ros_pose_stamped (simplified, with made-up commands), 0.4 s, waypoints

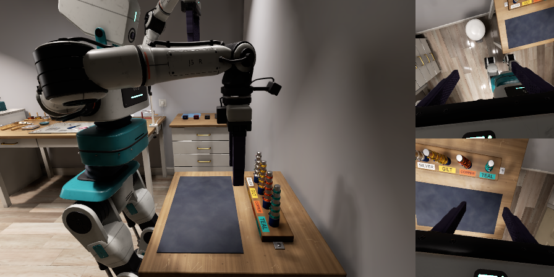R 519 -292 180, 2 0 -100, 10 -100 0, 89. L 339 180 514, 0 0 -100, 0 -100 0, 128. Base. Camera 511 -769 420, -12 94 -31, 99 12 -2
right_pose: {position: {x: 0.5187, y: -0.2921, z: 0.1801}, orientation: {x: 0.999, y: 0.048, z: 0.008, w: 0.001}}
right_gripper: {position: 0.0890}
left_pose: {position: {x: 0.3392, y: 0.1800, z: 0.5145}, orientation: {x: 1.000, y: 0.001, z: 0.000, w: 0.001}}
left_gripper: {position: 0.1280}
base: {forward: 0.0000, left: 0.0000, turn_left: 0.000}

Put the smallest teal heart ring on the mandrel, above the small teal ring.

right_pose: {position: {x: 0.5088, y: -0.2934, z: 0.1891}, orientation: {x: 0.999, y: 0.048, z: -0.001, w: 0.000}}
right_gripper: {position: 0.1279}
left_pose: {position: {x: 0.3398, y: 0.1801, z: 0.5143}, orientation: {x: 1.000, y: 0.001, z: 0.000, w: 0.001}}
base: {forward: -0.0001, left: 0.0001, turn_left: 0.000}
